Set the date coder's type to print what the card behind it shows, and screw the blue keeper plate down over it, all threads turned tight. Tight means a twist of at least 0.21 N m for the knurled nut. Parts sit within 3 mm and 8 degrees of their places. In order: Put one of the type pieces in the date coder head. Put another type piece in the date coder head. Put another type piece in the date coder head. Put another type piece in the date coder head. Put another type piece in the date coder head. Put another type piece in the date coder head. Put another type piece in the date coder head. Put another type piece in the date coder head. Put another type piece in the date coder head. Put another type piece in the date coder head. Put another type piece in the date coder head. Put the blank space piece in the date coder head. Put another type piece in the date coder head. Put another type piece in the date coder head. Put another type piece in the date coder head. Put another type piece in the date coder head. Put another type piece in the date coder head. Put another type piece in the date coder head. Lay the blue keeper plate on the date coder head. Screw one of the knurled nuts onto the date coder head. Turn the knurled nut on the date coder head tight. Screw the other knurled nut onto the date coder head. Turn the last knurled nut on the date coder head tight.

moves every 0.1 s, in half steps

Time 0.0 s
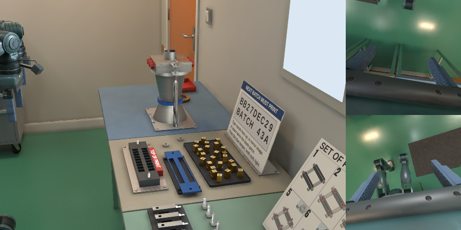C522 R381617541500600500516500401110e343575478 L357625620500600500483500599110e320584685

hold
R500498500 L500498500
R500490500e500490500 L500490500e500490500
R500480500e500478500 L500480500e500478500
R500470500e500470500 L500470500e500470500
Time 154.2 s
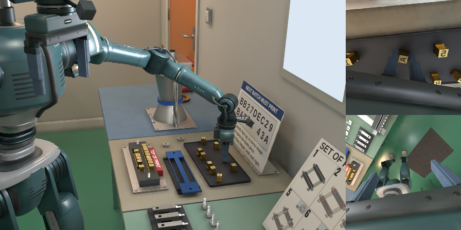C522 R449558431500600500454500411110e381516404 L548681588500600500492500400023e484593609

L500502500500500500477
hold
L500500500
hold
L500498500
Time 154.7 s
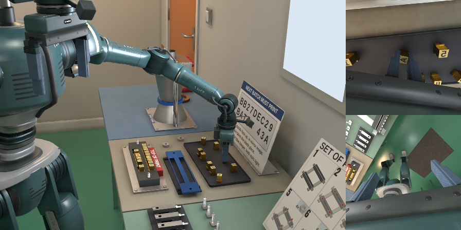C522 R449558431500600500454500411110e381516404 L548681588500600500492500400015e484593609

L500484500
L500466500
L498444501
L495432499500502500500
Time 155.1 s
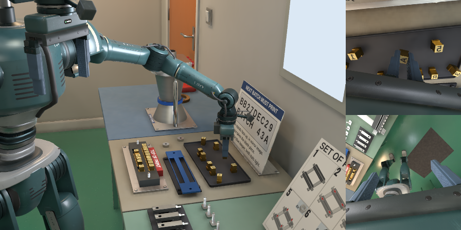C522 R449558431500600500454500411110e381516404 L548674588500600500492500400015e483589612

L480446493500510500500
L457470486500522500500
L424488477500536500500
L399496469501548502500
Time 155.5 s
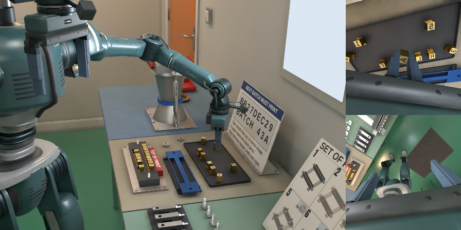C522 R449558431500600500454500411110e381516404 L538666585501600500476501403015e477583619

L382500464499556503500
L375502459498560501500
L369502458500562500500
L369500458501562502500
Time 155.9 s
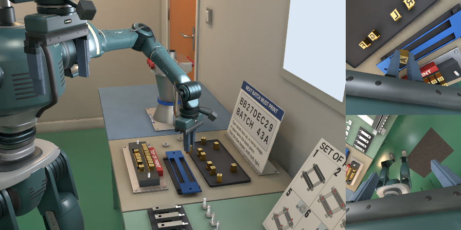C522 R449558431500600500454500411110e381516404 L515666578501600500441501419015e468575627

L372500459499562503500
L375502459499562503500
L383502462501556502500
L400500468500546500500
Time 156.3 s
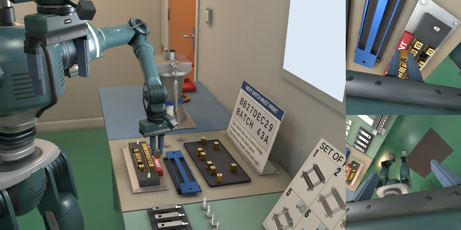C522 R449558431500600500454500411110e381516404 L484666568500600501409501459015e465572629

L426504476498534501500
L454512485499522503500
L480520493501510502500
L495526499
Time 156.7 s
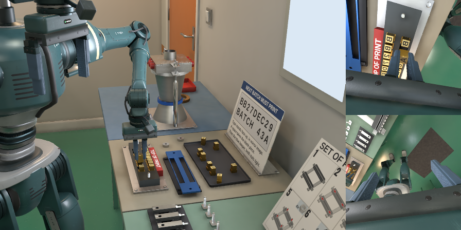C522 R449558431500600500454500411110e381516404 L472669564500600500403500477015e466575629

L500524500
L500516500
L500508500
hold
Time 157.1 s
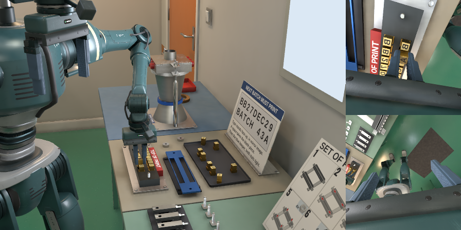C522 R449558431500600500454500411110e381516404 L472672564500600500403500477015e467577628

hold
hold
L501502502500502500500
L502506499
L500510500
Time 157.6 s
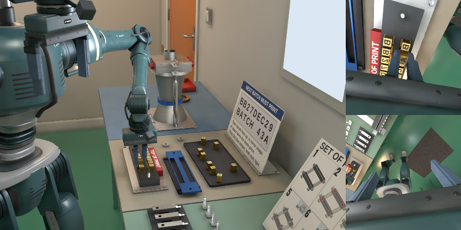C522 R449558431500600500454500411110e381516404 L472673564500600500403500477015e467578628

L500512500
L500512500
L502510499
L502508499500500500510
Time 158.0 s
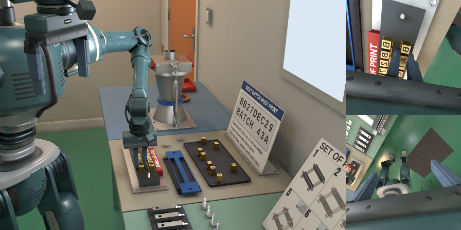C522 R449558431500600500454500411110e381516404 L472676564500600500403500478015e468579627

L500506500500502500508
hold
hold
hold
hold
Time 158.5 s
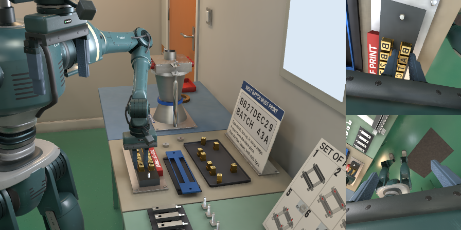C522 R449558431500600500454500411110e381516404 L472677564500600500402500478023e468580627

L500492500
L500484500
L500476500
L503472501500498500500
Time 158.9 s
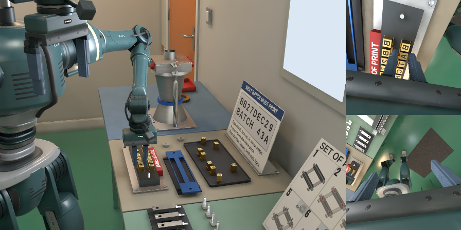C522 R449558431500600500454500411110e381516404 L472673564500600500402500478023e467578628

L515480498500492500500
L534490494499484498500
L561496490500470500500
L590500484498454501500
